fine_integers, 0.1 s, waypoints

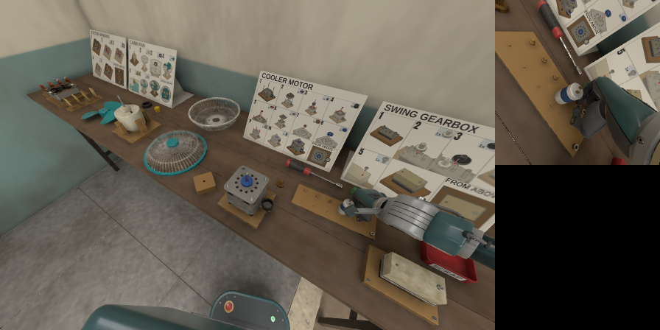R 448 -290 22, 1 -13 -99, 100 8 0, 0, tips 18 35 106, 19 57 108, 6 45 63, -10 41 56, -22 41 51. Base. Camera 128 11 560, 63 14 -76, 20 -98 0
44831,-28996,2231,20665,22378,-1384,12,1795,3545,10588,1853,5652,10766,630,4463,6311,-1023,4136,5632,-2156,4093,5117,0,0,0

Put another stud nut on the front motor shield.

44711,-28649,5832,18682,24233,-1602,52,1814,3822,10455,1958,5238,10530,630,4479,6315,-1034,4247,5567,-2153,4192,5123,3,-14,-3
